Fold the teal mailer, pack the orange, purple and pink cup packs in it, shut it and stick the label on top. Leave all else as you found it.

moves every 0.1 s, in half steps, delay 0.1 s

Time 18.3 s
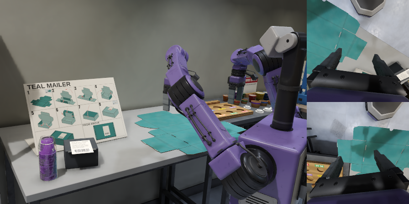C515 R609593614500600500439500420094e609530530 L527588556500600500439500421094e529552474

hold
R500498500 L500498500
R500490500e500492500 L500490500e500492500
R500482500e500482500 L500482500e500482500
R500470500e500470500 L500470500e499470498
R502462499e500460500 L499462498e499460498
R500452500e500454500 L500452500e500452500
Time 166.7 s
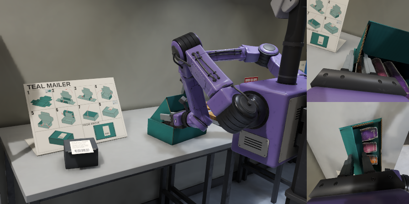C515 R545591607485597517566523428028e637532607 L519605581433518572572495569026e531520514

hold
hold
hold
R498500501
hold
hold
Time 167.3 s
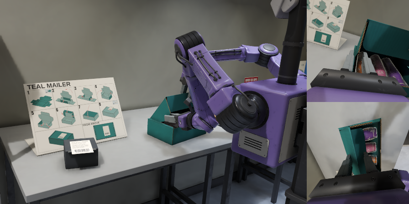C515 R545592607485597517566522428037e637532607 L523605576433518572572495569026e533519514

hold
R500502500
L507500492
R498506501501500502500 L522502473
L522504455501494502500
R499506503 L494504445501478502500
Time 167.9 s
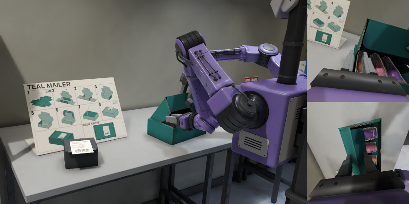C515 R545591607485597517566523428037e637531607 L525605574433518572572495569026e534519515

R504512498505502506500 L461504437500462500500
R511526490517502516500 L441502424500448500500
R518538482528502524500 L439500434500452500500
R521544480532500528500e538492508 L447498475500468500500e486504494
R520546481533500530500e528494506 L450498508490492503500
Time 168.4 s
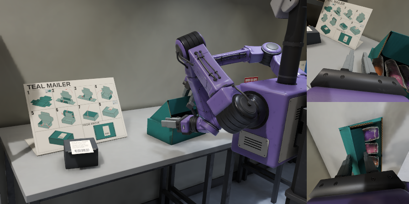C515 R547596605475592529562538431037e641530607 L517606559415517549549495587026e535520515

R516546483532500528500e515498503 L441496512473514509500
R514548484532500528500 L429496498455528518500
R512548485532500528500 L419496483445538524500
R512542485518500518500 L413496475443544529503
R512526485489500492500 L405498468443548534500e496460435
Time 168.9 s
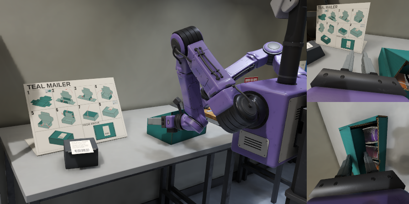C515 R551606602455574550549568445037e644529608 L502605559420522556560524576026e530515506

R514514484463500467513 L402500453448548538500e502468447
R516504483450500454500 L405500434449548542500e504476460
R515504481447498453515 L421500412454548546500
R514508479448498455500e482526509 L442498399457548549500
R514516479452500459508e473534509 L462500396464548552500
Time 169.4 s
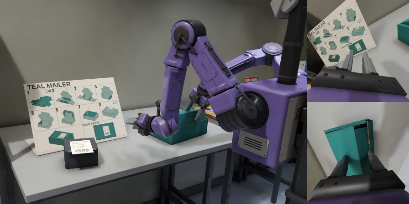C515 R554608598477594527563535431062e643530608 L482605545438526574566568532029e529508495

R512522485460500466500 L473500404467548555500
R508528489468500473500 L480500412471548558503e454522472
R504536495479500481500 L481500420476546562500e446526456
R503534496487500488500 L485500427482544561500e445526441
L485500436487540558500
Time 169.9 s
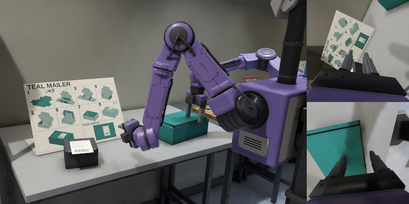C515 R556613595498600501567502426070e637537610 L476604524457522587533594492032e522511489

R500500500499500498503 L483500441492530547500
R502472504503500501500 L478500444
R501450515505500504491 L474500444498506510500
R502436535505500506500 L471498447
R503440559505500506475 L466498450
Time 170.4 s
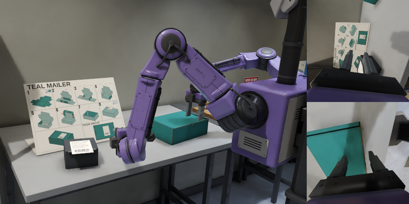C515 R556609597498600502567502426064e637536609 L471604510467518593506598483032e514516477

R503452584507500505500e524498508 L458502452
R501466603507500505476 L451508453
R501476612507500505500 L450516456
R504480608507500505485 L448520459
R505484594507500505500 L448526464
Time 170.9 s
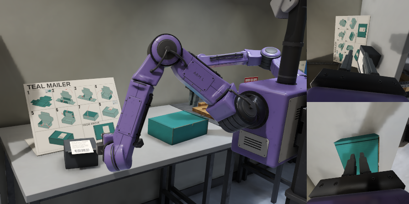C515 R556600617494600506567509426000e643535611 L462606499467518593506598483032e510520471

R503488568 L447532466
R501494538 L448536468
L451536471
L458532474
L470522481
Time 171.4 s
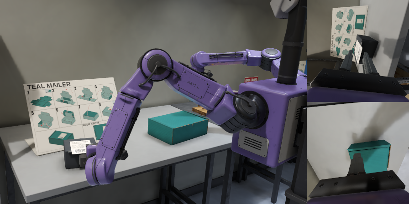C515 R557598629492599509567512426000e644537612 L450614492468518593506598484032e503530466

L484512490
hold
hold
hold
hold
hold
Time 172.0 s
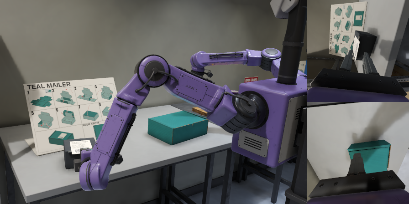C515 R557598629492599509567512426000e644537612 L447616490467518593506598483032e501535464

R499500498
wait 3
L493500522
L487500540
L482500552
L484500548
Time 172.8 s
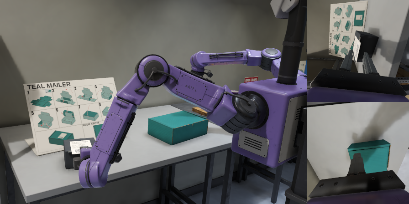C515 R557598628492599509567512426000e644537612 L446616495467518593506598484032e501535466

L489500535
L495498521
L498500510
hold
L500500500
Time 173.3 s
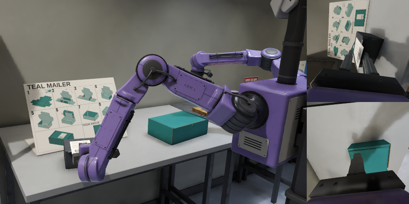C515 R557598628492599509567512426000e644537612 L443616501467518593506598483032e501535470

L500500500500502500468
hold
L500500500
hold
hold
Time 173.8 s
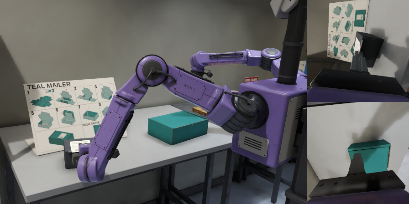C515 R557598628492599509567512426000e644537612 L443616501468518593506598483000e501535470

hold
L500486500
L500468500
L501440497
L505422497
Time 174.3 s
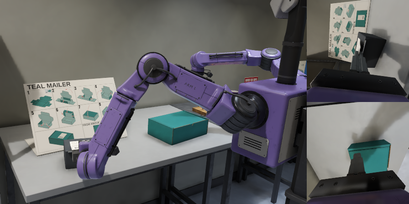C515 R556598628492599509567512426000e644537612 L443613501468518593506598483000e502533471

L515414508
L526424525
L547440552500498500500
L565454575500494500500e560436548
L582470595500492500500
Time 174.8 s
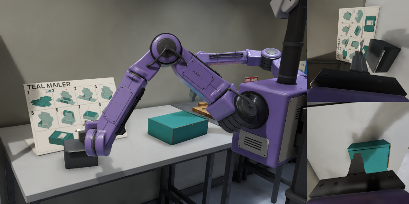C515 R556598628492599509567512426000e644537612 L449596506467518593506598483000e510520477

L589482603500490500500
L591494608497488499500
L591496613497488499500
L592498615497488499500
L593496616500488500500
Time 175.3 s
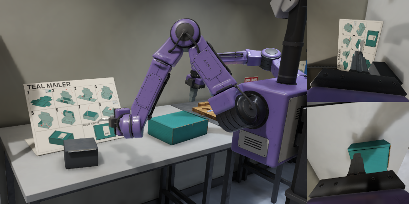C515 R557598628492599509567512426000e644537612 L468593531458519589508598483000e527509493

L596498617500488500500
L599498618500488500500e607488555
L603500618500486500500e590486531
L608500615500486500500e561484505
L619500605502486499500e522482482
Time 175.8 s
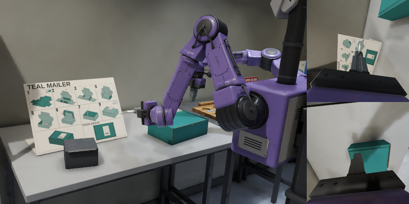C515 R557598628492599509567512426000e644537612 L490593558449519584510598483000e549505506

L628500596502488499500e504490487
R499500498 L630502588502488499500e506502504
L630500587500488500500e505512522
L626502584501488502500e497524538
L623504583503488501500e499534550
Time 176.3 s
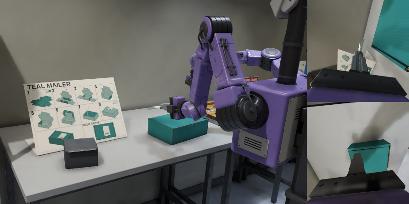C515 R557598628492599509567512426000e644537612 L519593580441519578511598485000e553504506

L617514579503490501500e501548563
L610524574502492499500e497560569
L593532563e489568566
L573536550e486566556
L542526530e490546537
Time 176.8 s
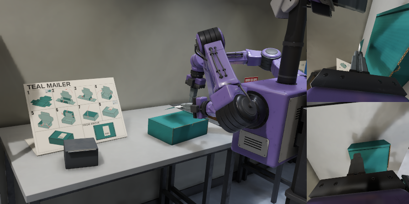C515 R557598628492599509567512426000e644537612 L543597597435518574512598487000e552515520

Le495522516
hold
hold
hold
L500500500
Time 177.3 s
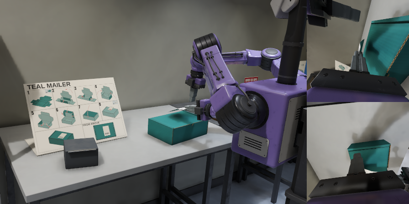C515 R557598628492599509567512426000e644537612 L547600600436518574512598487000e551521524

hold
R492502493 L502510499e496510506
R476506483e478508496 L503528496e489526517
R455512469500502500500e457510491 L505544493e485540523
R437520460e442512483 L506548490e484546526
